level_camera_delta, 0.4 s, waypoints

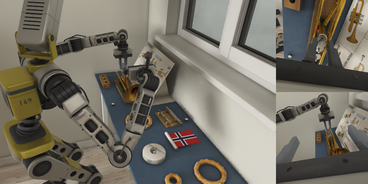R 0 415 933, -26 7 96, 97 -2 26, 110. L -83 603 1313, 0 100 0, 94 0 35, 22. Base. Camera 763, 1 52 86, 100 -2 0

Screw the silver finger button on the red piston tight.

R500500500 L500500499500500500478 B500500500
